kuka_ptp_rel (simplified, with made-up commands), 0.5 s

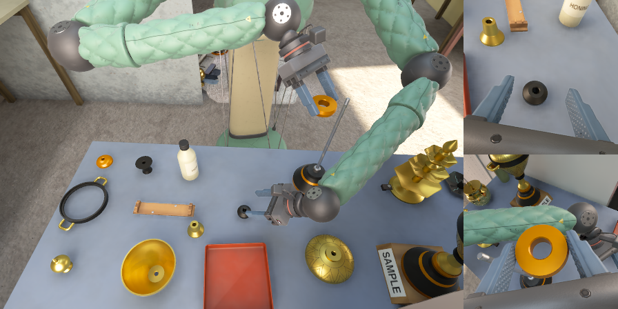R joints 75 43 -76 129 44 -68 -126, 710 -13 409, 63 43 -65, 56 -83 0, 62. L joints 68 16 -91 69 -55 63 -87, 785 -162 99, -42 -66 -62, -85 53 0, 65. Torso joints 796. Base. Camera 1137 -276 792, -62 7 -78, 12 99 0

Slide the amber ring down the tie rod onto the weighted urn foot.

R: PTP_REL {A1 0.31, A2 -7.95, A3 -1.43, A4 0.71, A5 -4.28, A6 -6.32, A7 5.81}
R: GRIP(52.4)
L: PTP_REL {A1 -0.19, A2 -0.10, A3 0.25, A4 -0.23, A5 0.30, A6 0.17, A7 -0.26}
SET_base({forward 0.0, left 0.1, turn_left 0.05})
